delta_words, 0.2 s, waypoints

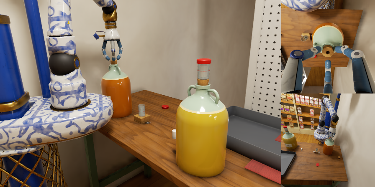R -152 140 1114, -1 100 0, -19 0 98, 43, tips 0 -29 146, 26 15 146, -26 15 147. Base. Camera 1208, -1 30 95, 100 5 0

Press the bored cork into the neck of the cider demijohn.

R up 2 near 1 tipright 1 open 1t500500500i500500500m500500500 B500500500
